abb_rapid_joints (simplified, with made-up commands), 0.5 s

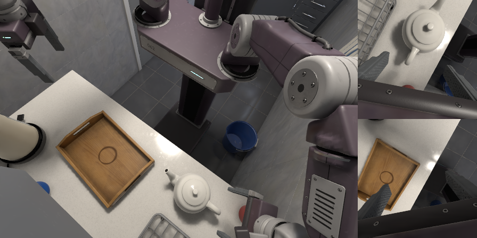R joints 9 21 94 1 65 42, 434 -243 1261, 0 1 -100, -78 -63 0, 110. L joints 37 57 64 14 70 -117, 449 409 1113, -1 -29 -96, -96 -27 10, 110. Torso joints 876. Camera 520 242 1659, -37 -20 -91, -59 81 6
T_ROB_R: MoveAbsJ [9.0,21.2,93.6,0.5,65.3,41.9], v10, fine, tool0;
T_ROB_R: g_MoveTo 110.0;
T_ROB_L: MoveAbsJ [37.1,57.4,64.4,13.7,69.5,-116.5], v10, fine, tool0;
T_ROB_L: g_MoveTo 110.0;
Set_torso [876.1];

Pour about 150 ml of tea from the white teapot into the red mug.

T_ROB_R: MoveAbsJ [22.2,21.4,93.3,0.1,65.4,42.5], v200, fine, tool0;
T_ROB_L: MoveAbsJ [37.9,66.1,60.4,17.0,66.9,-135.5], v150, fine, tool0;
